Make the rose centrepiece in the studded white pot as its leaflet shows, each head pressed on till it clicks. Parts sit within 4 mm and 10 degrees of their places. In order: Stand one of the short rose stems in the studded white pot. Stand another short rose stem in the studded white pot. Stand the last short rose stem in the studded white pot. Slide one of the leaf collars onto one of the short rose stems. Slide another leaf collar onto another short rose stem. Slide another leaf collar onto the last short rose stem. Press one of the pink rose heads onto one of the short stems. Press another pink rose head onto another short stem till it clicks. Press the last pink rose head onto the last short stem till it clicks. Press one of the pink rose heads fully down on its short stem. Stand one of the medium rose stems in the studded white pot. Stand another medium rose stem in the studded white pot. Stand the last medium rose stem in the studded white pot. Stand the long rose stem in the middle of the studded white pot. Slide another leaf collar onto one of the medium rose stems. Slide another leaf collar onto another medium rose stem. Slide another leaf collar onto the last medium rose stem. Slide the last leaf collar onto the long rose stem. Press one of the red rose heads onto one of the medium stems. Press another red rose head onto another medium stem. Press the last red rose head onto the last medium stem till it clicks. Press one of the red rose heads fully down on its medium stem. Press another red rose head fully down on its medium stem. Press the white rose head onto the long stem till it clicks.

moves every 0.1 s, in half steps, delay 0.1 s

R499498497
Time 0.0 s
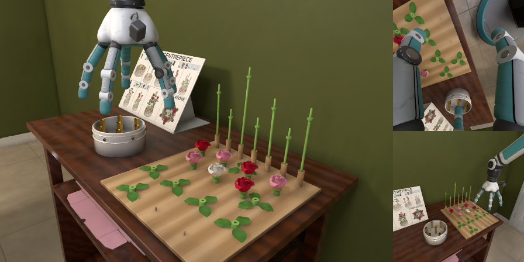C522 R470539380500600500417500556158t500410647i585472647m553573647r447573647l415472647e402418332

Ri502499499l498499499
Ri510497495l490497495
Ri519494489l481494489
Ri518494489l482494489
Ri516495489l484495489
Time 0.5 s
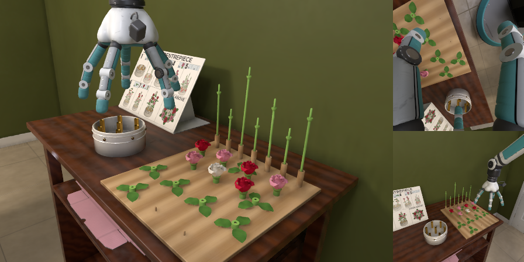C522 R470539380500600500417500556158t500410647i601467638m553573647r447573647l399467638e402418332

Ri512496491l488496491
hold
hold
hold
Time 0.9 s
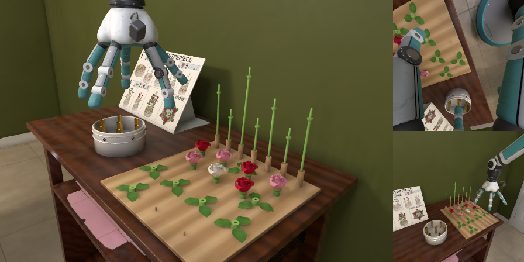C522 R470539380500600500417500556158t500410647i612463629m553573647r447573647l388463629e402418332

R499494497
R499484497e500484500
R499470497e502468501
R499458497e500458500
R499448497e496456498
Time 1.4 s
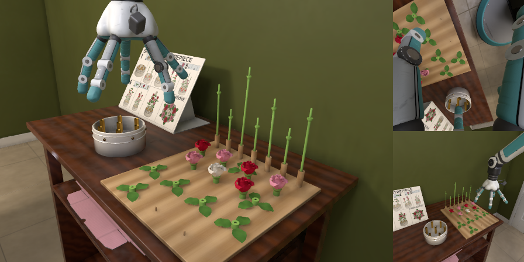C522 R470535380500600500417500556158t500410647i613463629m553573647r447573647l387463629e402414332

R501444498e495456497
R499452497e498458499
R498458499e500458500
R500460500e502460501
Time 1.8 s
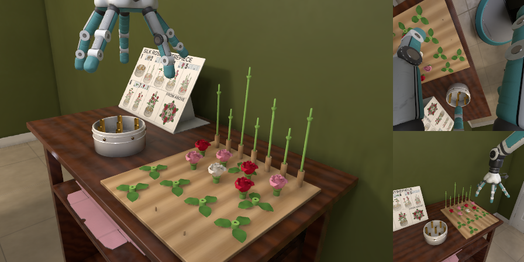C522 R470524380500600500417500556158t500410647i613463629m553573647r447573647l387463629e401404332

R501460498e500460500
R499460497e500460500
R499458497e500460500
R499462497e500460500
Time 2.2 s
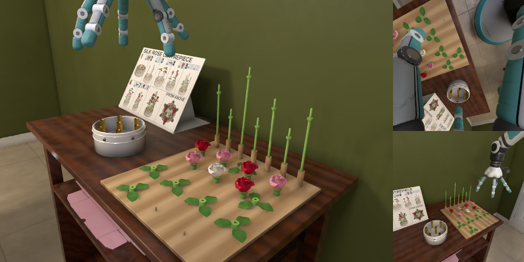C522 R470514380500600500417500556158t500410647i613463629m553573647r447573647l387463629e401393332

R499470497e505462503
R499484497e505476503
hold
hold
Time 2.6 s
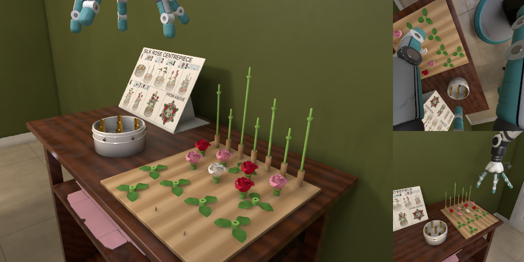C522 R470509380500600500417500556158t500410647i613463629m553573647r447573647l387463629e402388332

hold
hold
hold
B504497494
B514492481
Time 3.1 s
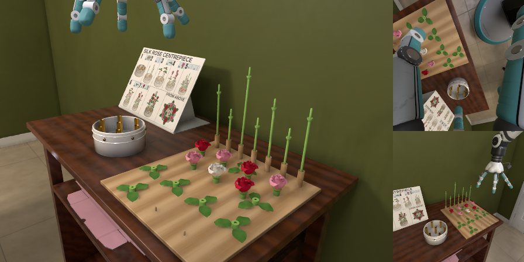C522 R470509380500600500418500557158t500410647i613463629m553573647r447573647l387463629e403388332

B525485467
B533478455
B538475448
B538475448
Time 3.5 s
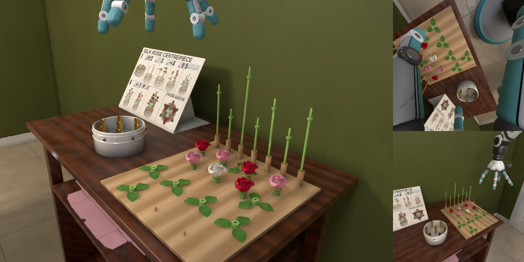C522 R487509374500600500423500564158t500410647i613463629m553573647r447573647l387463629e415388333

B533478453
B525483464
B515490479
hold
